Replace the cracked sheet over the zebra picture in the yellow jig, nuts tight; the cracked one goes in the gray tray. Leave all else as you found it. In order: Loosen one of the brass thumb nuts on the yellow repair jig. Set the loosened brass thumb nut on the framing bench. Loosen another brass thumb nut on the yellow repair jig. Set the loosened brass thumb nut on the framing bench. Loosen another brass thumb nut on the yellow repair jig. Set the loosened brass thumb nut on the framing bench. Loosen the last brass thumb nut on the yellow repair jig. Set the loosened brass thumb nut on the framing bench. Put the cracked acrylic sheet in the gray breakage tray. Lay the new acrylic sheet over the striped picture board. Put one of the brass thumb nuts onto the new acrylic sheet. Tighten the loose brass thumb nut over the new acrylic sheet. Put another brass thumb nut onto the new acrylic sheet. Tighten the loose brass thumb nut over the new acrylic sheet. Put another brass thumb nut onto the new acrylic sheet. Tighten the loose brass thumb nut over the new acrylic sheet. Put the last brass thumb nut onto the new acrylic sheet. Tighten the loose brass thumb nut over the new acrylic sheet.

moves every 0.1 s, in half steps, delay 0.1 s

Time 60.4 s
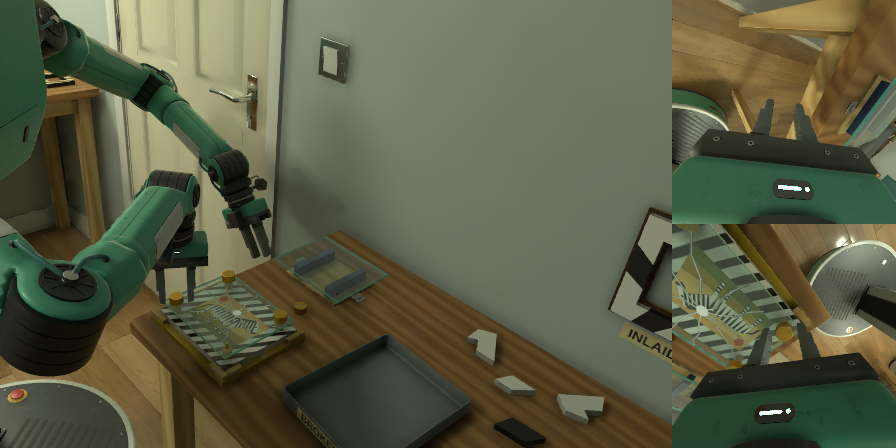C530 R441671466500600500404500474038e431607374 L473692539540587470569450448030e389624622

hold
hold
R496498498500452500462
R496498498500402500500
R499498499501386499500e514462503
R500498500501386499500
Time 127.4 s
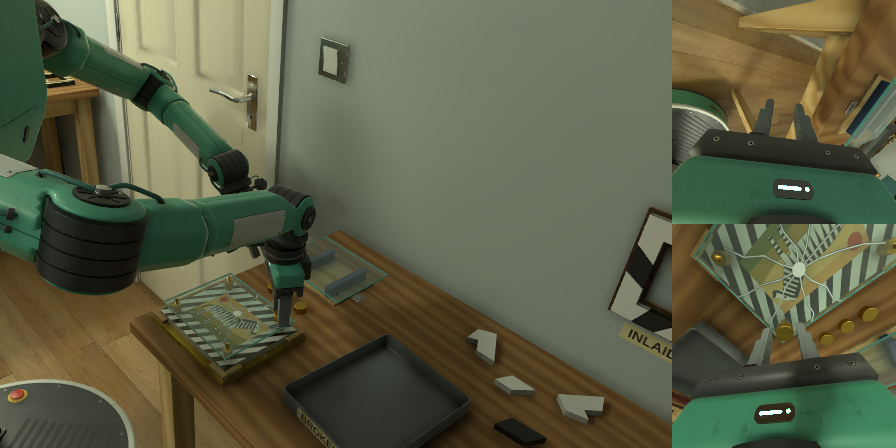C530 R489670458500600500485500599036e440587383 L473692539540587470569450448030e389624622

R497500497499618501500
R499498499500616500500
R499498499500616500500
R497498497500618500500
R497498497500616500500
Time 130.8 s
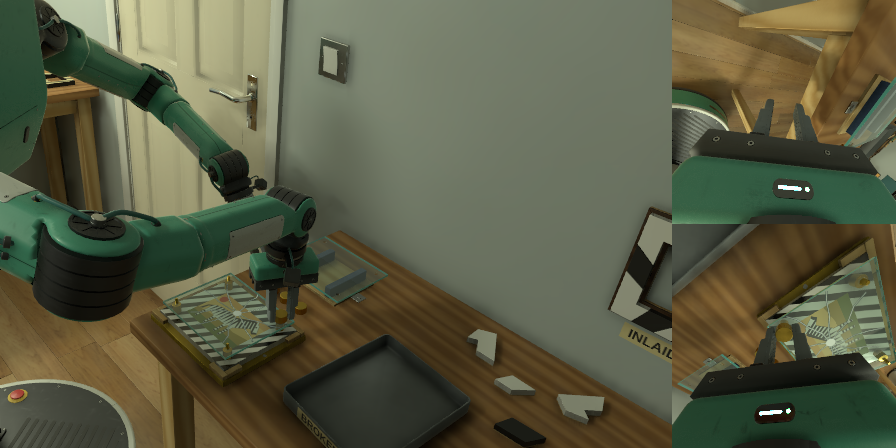C530 R489671458500600500411500455024e438594382 L473692539540587470569450448030e389624622

R499498499501382499500
R499498499501384499500e504486504
R497498497501382499500
R497498497501382499500
R497498497501384499500
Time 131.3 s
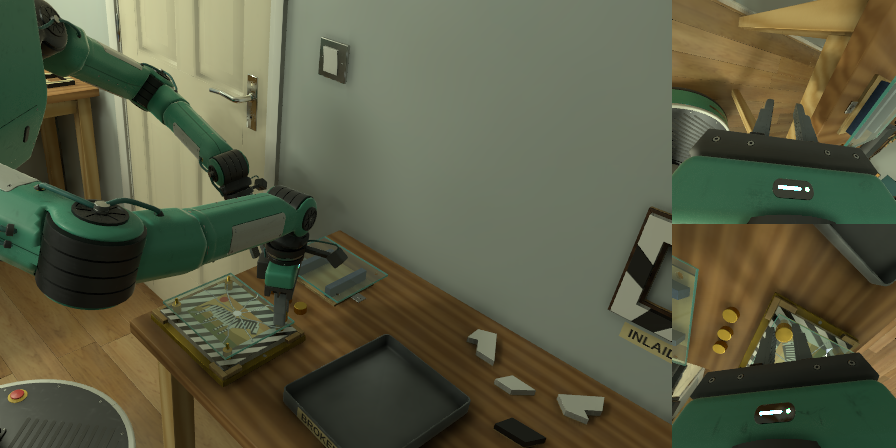C530 R489671458500600500502500400024e439591382 L473692539540587470569450448030e389624622

R497498497501384499500
R497498497501382499500
R497498497500382500500
R497498497500382500500
R499498496500382500500
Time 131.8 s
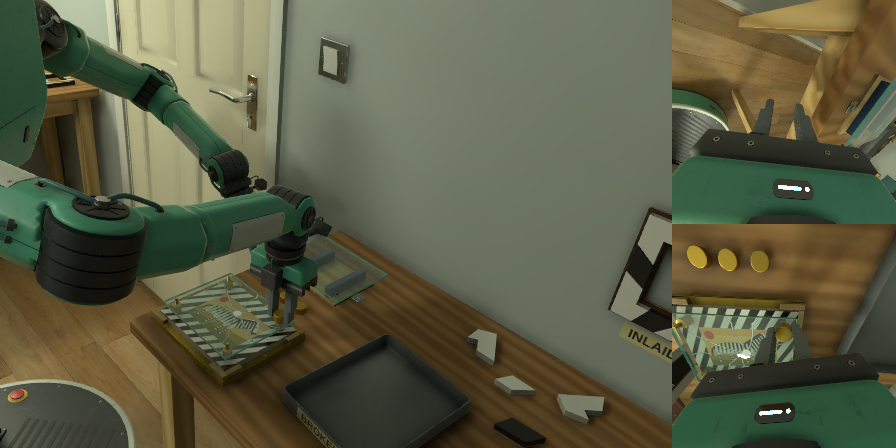C530 R489671458500600500590500457024e439590382 L473692539540587470569450448030e389624622

R499498496500384500500
R499498496500384500500e504492507
R500498497500382500500
R500498497500382500500
R500498497500382500500
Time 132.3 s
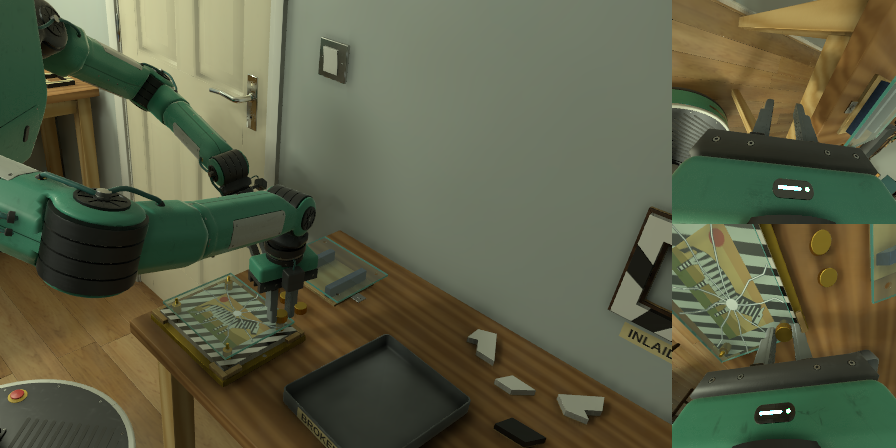C530 R489670458500600500578500562024e440588383 L473692539540587470569450448030e389624622

R500498497501384499500
R500498497501384499500
R499498499500384500500
R499498499501384499500e504494507
R499498499501390499500
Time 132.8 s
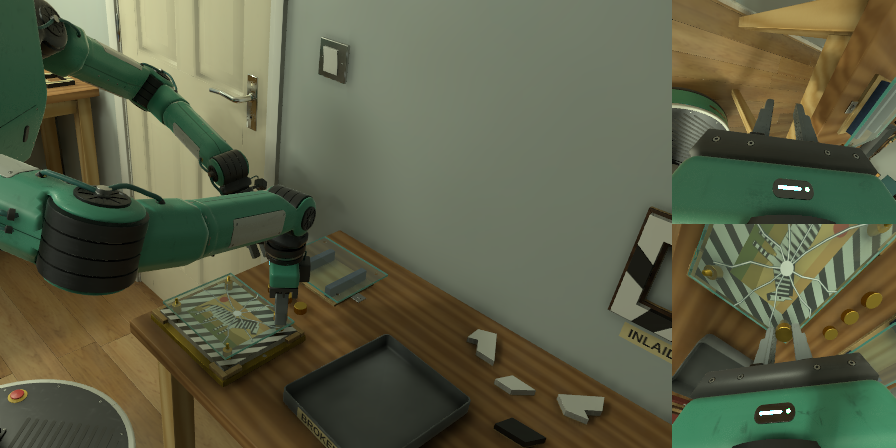C530 R489670458500600500479500598024e440587383 L473692539540587470569450448030e389624622

R499498499500432500500
R499498499500476500500
hold
hold
R499498499501550499512
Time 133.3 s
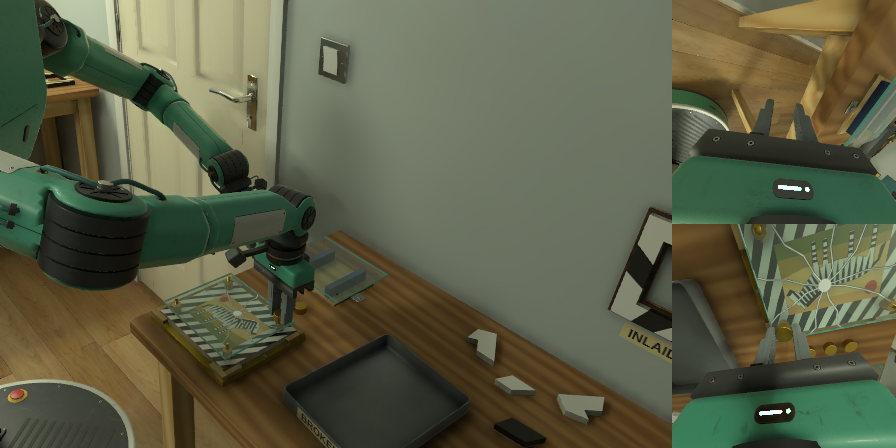C530 R489670458500600500432500574024e440586383 L473692539540587470569450448030e389624622

R499498499501600499500
R497498497500616500500
R497498497500616500500
R499498499500618500500
R497498500501618501500e503504506
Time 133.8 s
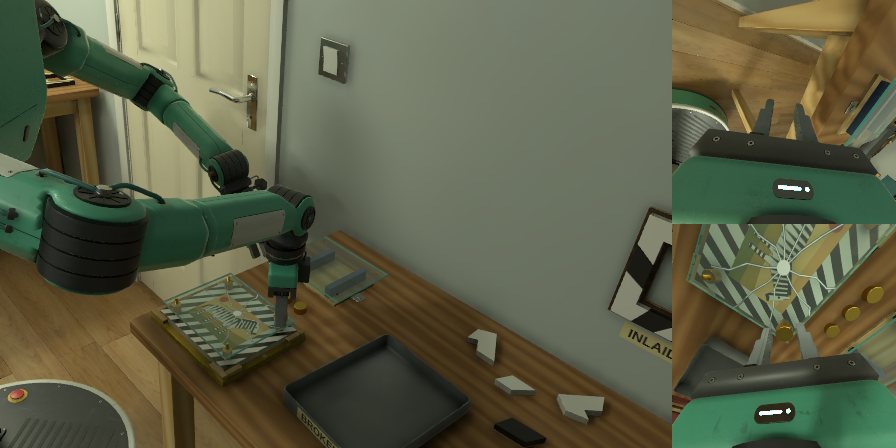C530 R489670458500600500507500600036e440587383 L473692539540587470569450448030e389624622

R497498500500616500500
R499498499500618500500
R499498499500618500500
R499498496500618500500
R497498497500616500500
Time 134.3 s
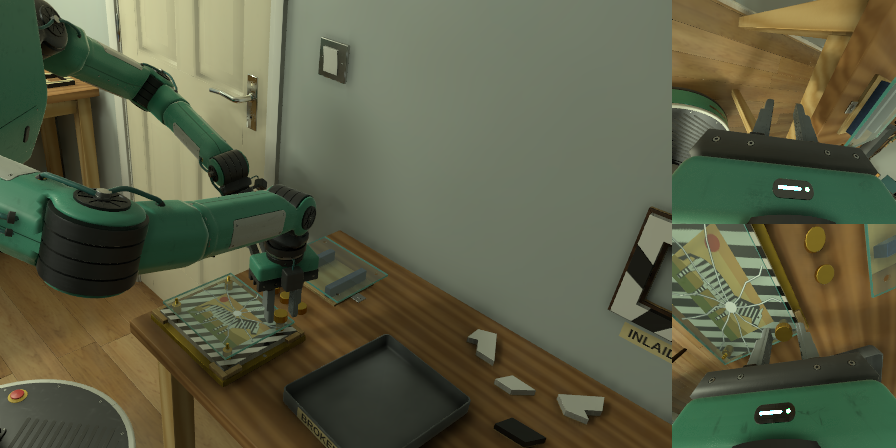C530 R489670458500600500593500538036e440588383 L473692539540587470569450448030e389624622

R499498499500616500500
R499498499500618500500
R499498499500618500500e501504504
R497500497500616500500
R499498499500618500500
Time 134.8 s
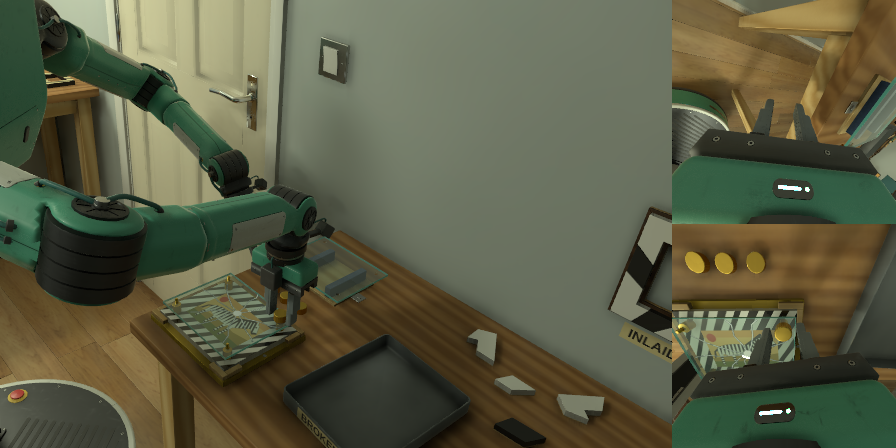C530 R489670458500600500575500434036e439590382 L473692539540587470569450448030e389624622

R499498499500618500500
R499498499500616500500
R496498498500618500500
R496498498500616500500
R499498499500616500500
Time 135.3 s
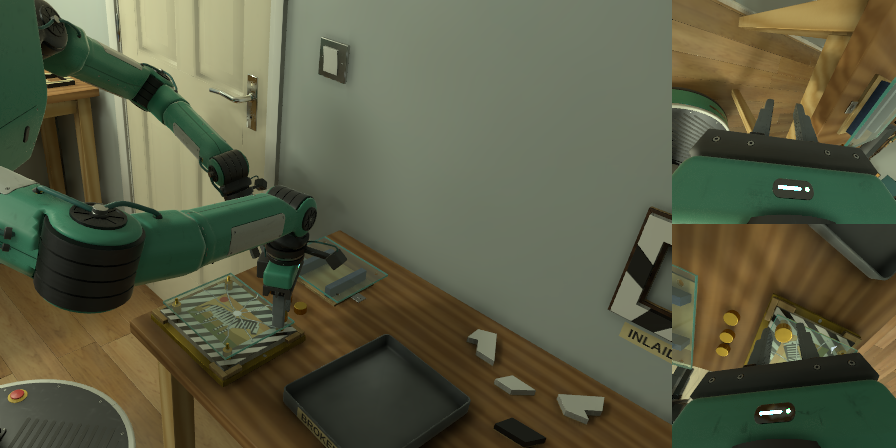C530 R489670458500600500473500404036e439592382 L473692539540587470569450448030e389624622

R499498499499618501500e501506507
R497500497499618501500
R497498500500608500500
R497498500500568500500
R499498499
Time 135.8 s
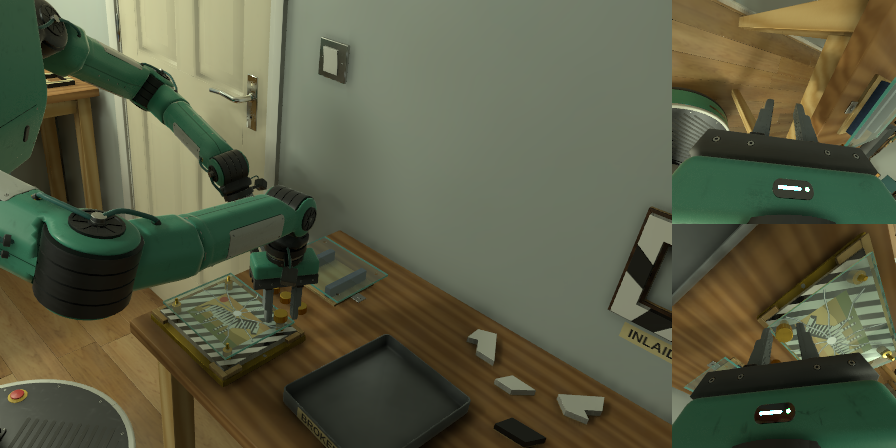C530 R489670458500600500402500478036e438594382 L473692539540587470569450448030e389624622

hold
hold
R499498499500450500464
R497498497501402499500
R497496497501384499500
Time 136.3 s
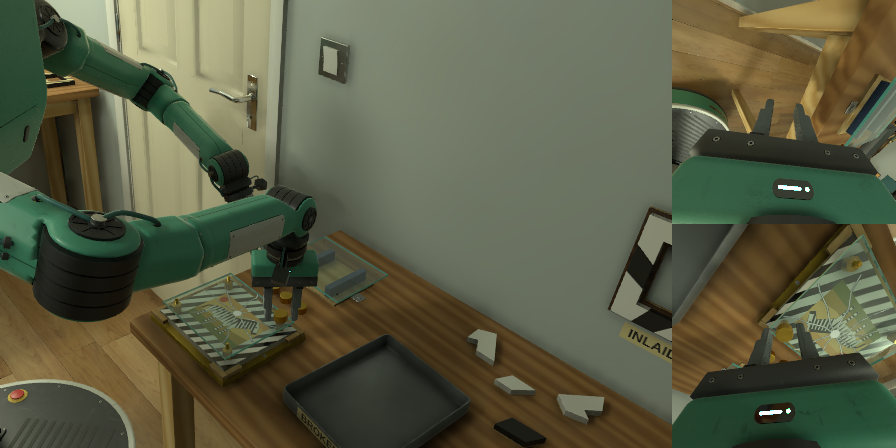C530 R489670458500600500403500474033e438595382 L473692539540587470569450448030e389624622

R497496497500382500500
R499496499500384500500e504486504
R499496499501384499500
R497496497501382499500
R497496497501382499500
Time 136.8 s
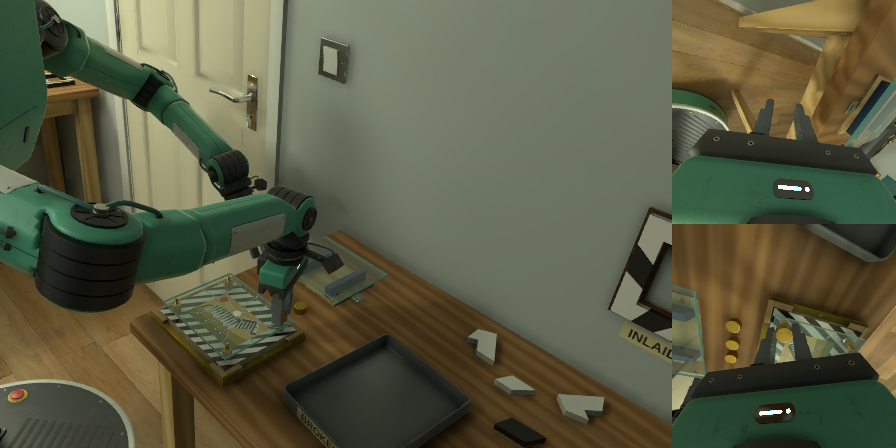C530 R489670458500600500479500402024e439592382 L473692539540587470569450448030e389624622

R497496497501382499500
R497496497501384499500
R497496497500384500500
R499496496500382500500e504492507
R499496496500382500500
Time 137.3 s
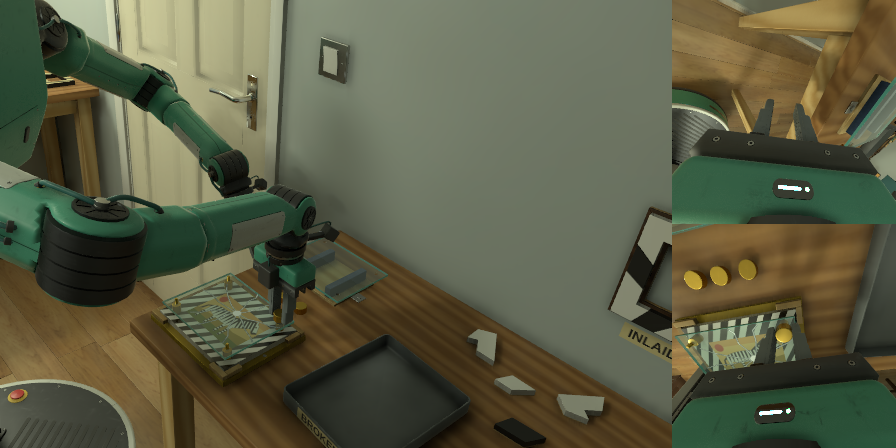C530 R489670458500600500578500438024e439590382 L473692539540587470569450448030e389624622

R499496496500384500500
R499496496500382500500
R499496496501382499500
R499496496500384500500
R499496496500384500500e504492507
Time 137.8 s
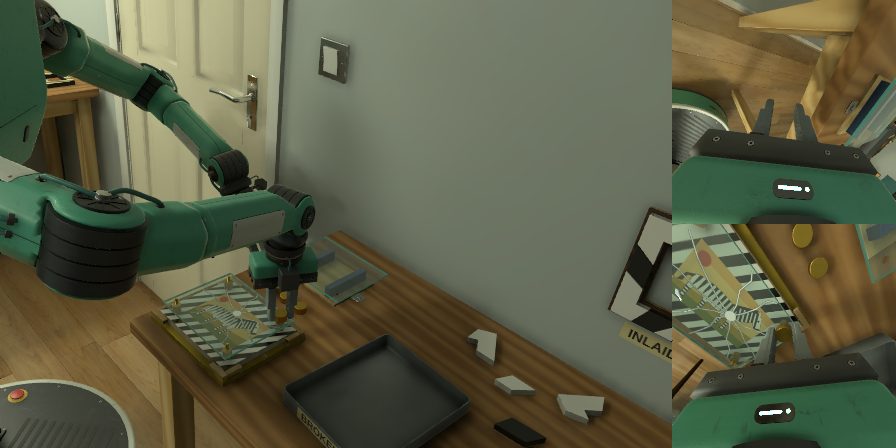C530 R489670458500600500590500544024e440589382 L473692539540587470569450448030e389624622

R499498499500382500500
R499498499500382500500
R499498499501382499500
R499498499501382499500
R499498499500384500500
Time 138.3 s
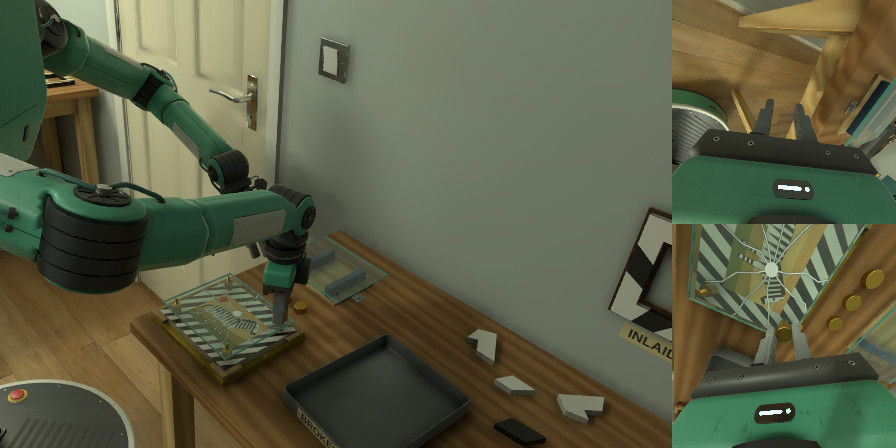C530 R489670458500600500501500600024e440587383 L473692539540587470569450448030e389624622

R499496499500390500500
R499492499501432499500
R499488499501476499500
hold
hold
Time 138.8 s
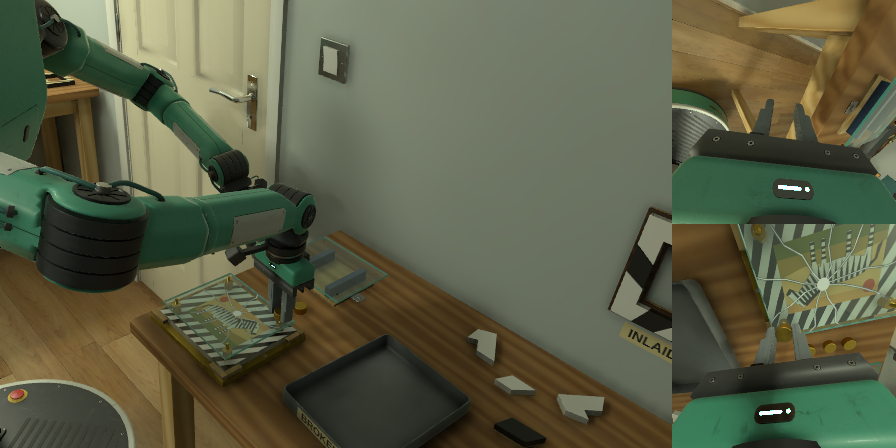C530 R489669458500600500433500574024e440586383 L473692539540587470569450448030e389624622

hold
hold
hold
R497482497
R499468499501502499500
R504460507513514493500e493482479
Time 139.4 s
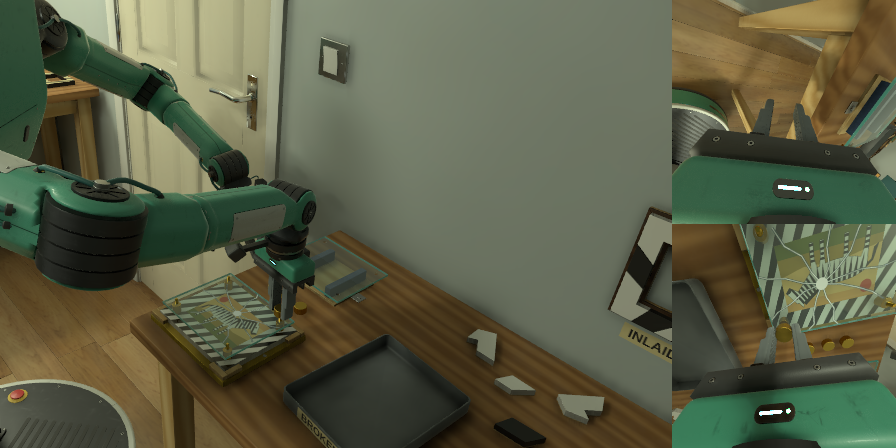C530 R489666458500600500433500574024e440585382 L473692539540587470569450448030e389624622

R512460516530528488500
R523460525546548484500
R532464530556566486500
R535478533552578497500
R535496533542584512500
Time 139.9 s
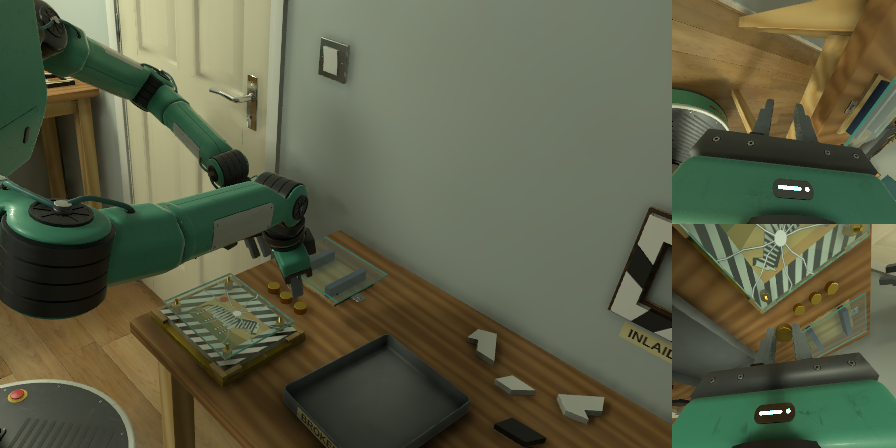C530 R495657464518593532468475591024e435586371 L473692539540587470569450448030e389624622

R535518531521586527500
R530536526502586540500
R524552519481580543500
R515560510465572542500
R510556504462554533500
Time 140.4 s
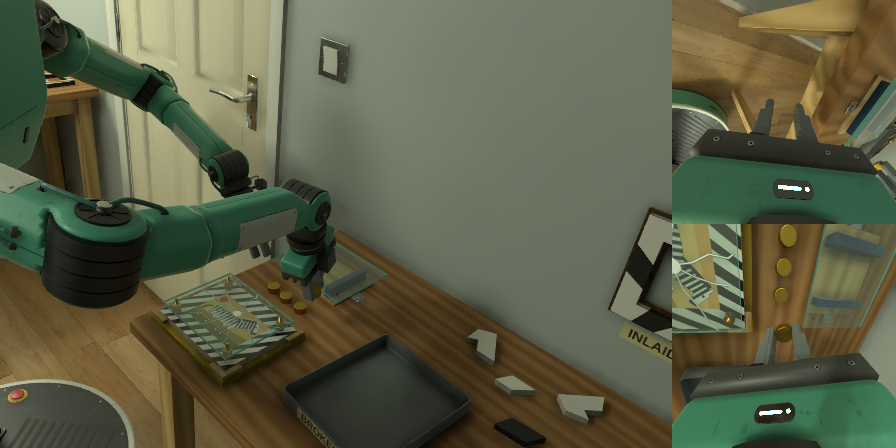C530 R504666471513597520550476583024e440592384 L473692539540587470569450448030e389624622

R504550502470538523500
R501548499483520514500
R499546496493506504500
R497536497
R499520499
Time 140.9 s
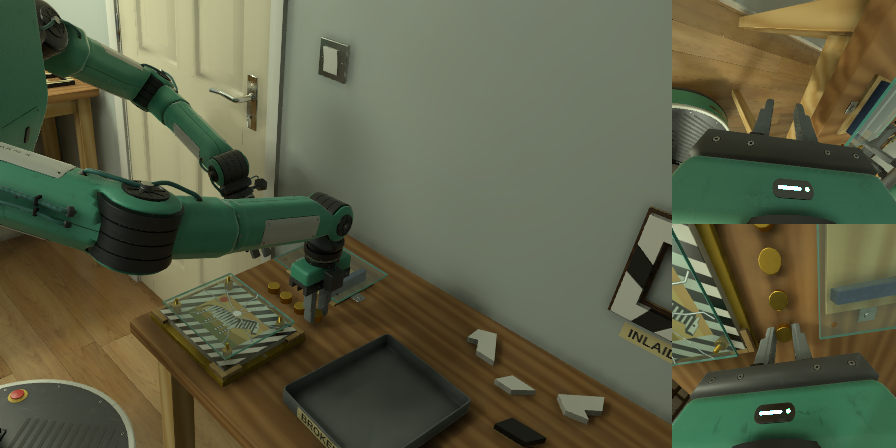C530 R505680471500600499571501571024e444597406 L473692539540587470569450448030e389624622

R497508497
R496502498
hold
hold
hold
R499498499
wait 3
R497498497500500500514
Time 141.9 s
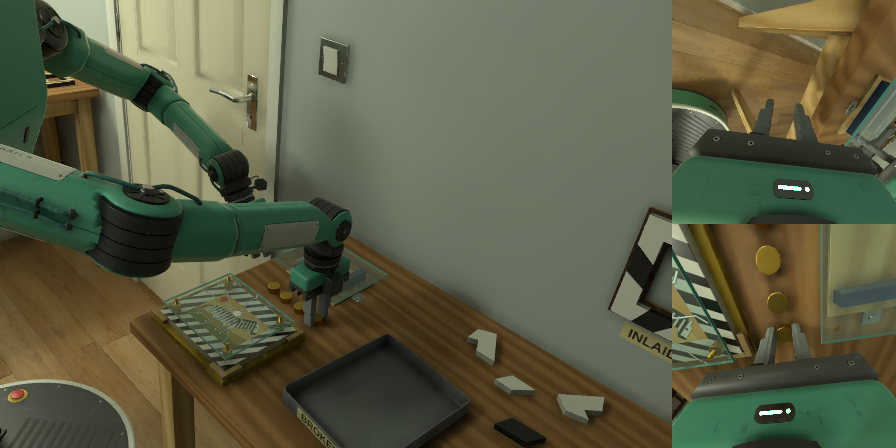C530 R505682472500600499571500571024e444598407 L473692539540587470569450448030e389624622

hold
hold
R497498500
R497490500
R496468498
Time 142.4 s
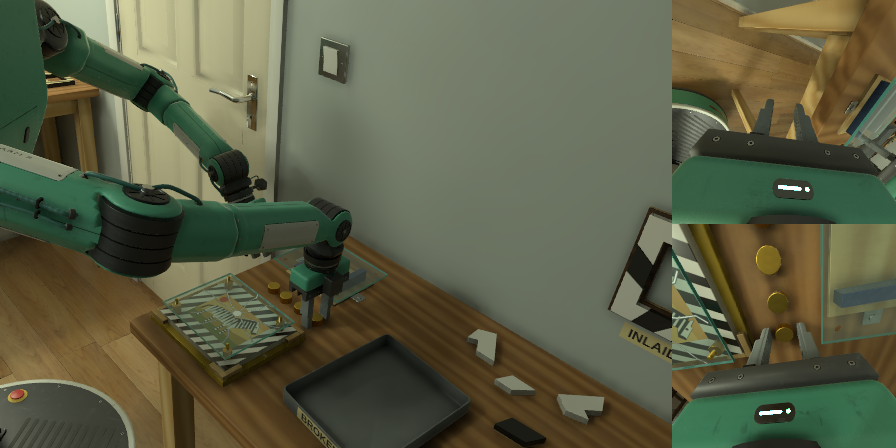C530 R505682472500600499571501571038e444598407 L473692539540587470569450448030e389624622

R493452493501506504500
R482448481503520511500
R468448467504536521500
R452442449508554534500
R439436439507568543500
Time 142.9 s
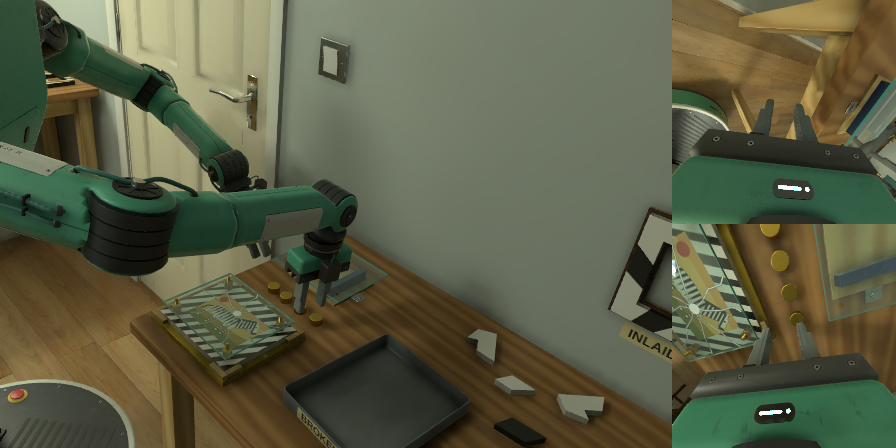C530 R500670467488599503583508555038e444593401 L473692539540587470569450448030e389624622

R431432433506574547500
R427434432503574550500
R421436432500576550500
R419442439500578547500
R419452444500582541500e435500385
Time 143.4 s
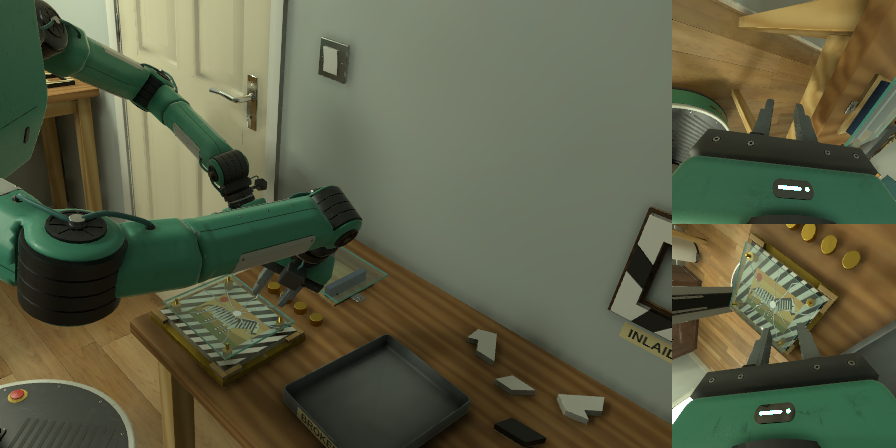C530 R481652449457587526588546492038e437591376 L473692539540587470569450448030e389624622

R422464450502584534500e422496381
R427476461506586527500
R433490473511588520500
R438500482515588513500
R445508489520586506500
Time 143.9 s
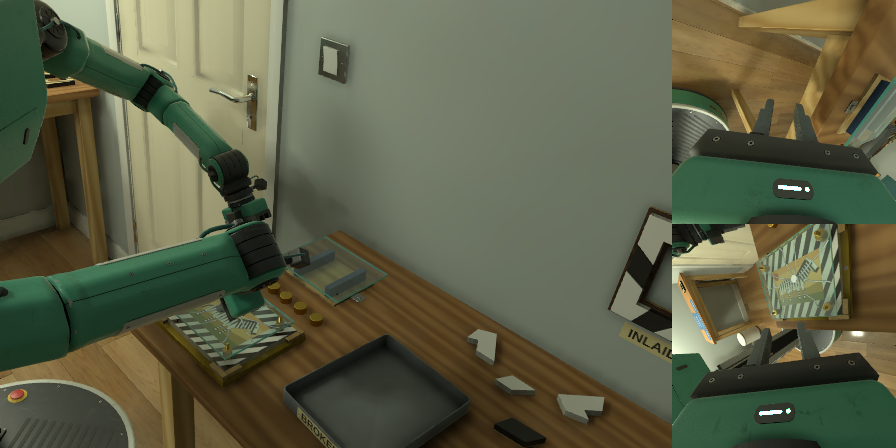C530 R462646439474574562543567439038e413591343 L473692539540587470569450448030e389624622

R452516496525586501500
R458520502533582497500
R462522503540574495500e405508461
R469522505541566494500
R476514506537550492500e472492488
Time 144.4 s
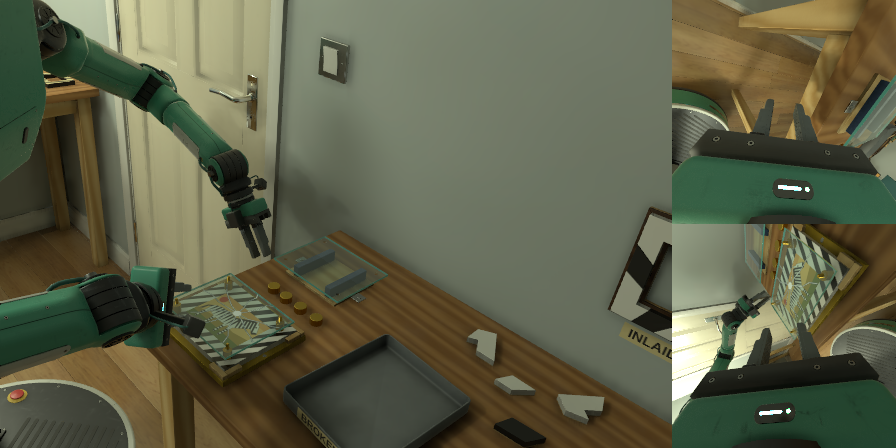C530 R450651438530551581497585447038e381593324 L473692539540587470569450448030e389624622

R480508508531534492500
R486508505526528492500
R487512504524528494500
R486516502524528494500
R484522504526530495500
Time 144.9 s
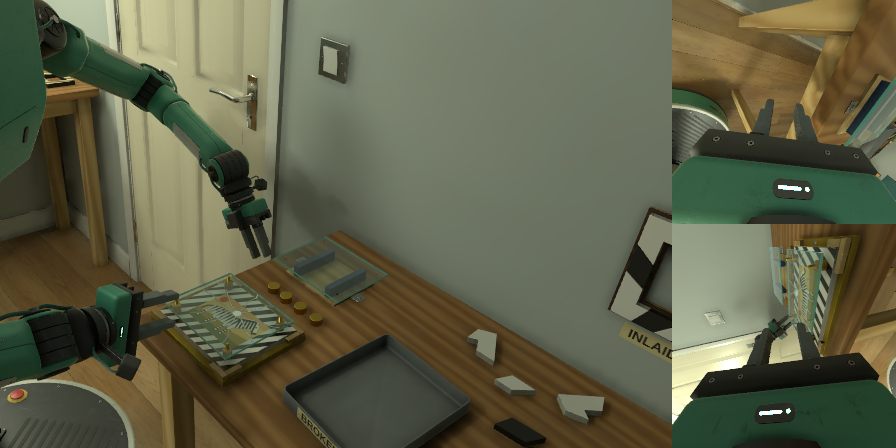C530 R445655439559526577490596475038e377595323 L473692539540587470569450448030e389624622

R489528505520524495500
R497534506513514496500
R504536507
R505540509501502499500
R504530504
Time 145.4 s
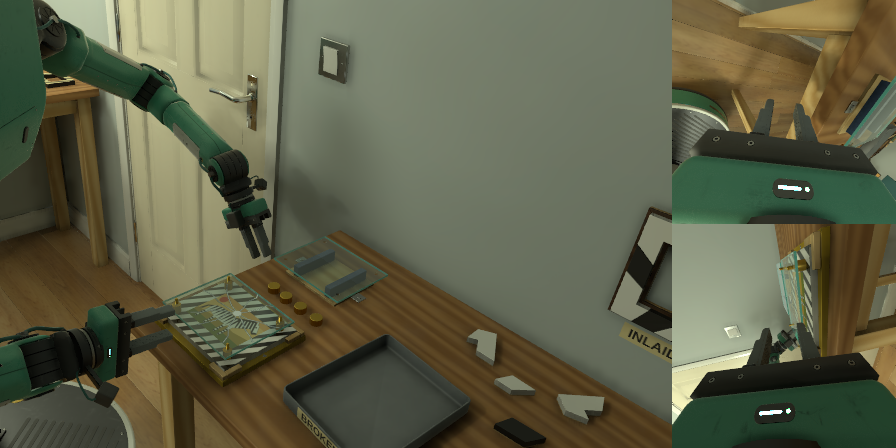C530 R444663441570514570490599490038e379606327 L473692539540587470569450448030e389624622

R500514503
hold
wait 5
R500498500
hold
hold
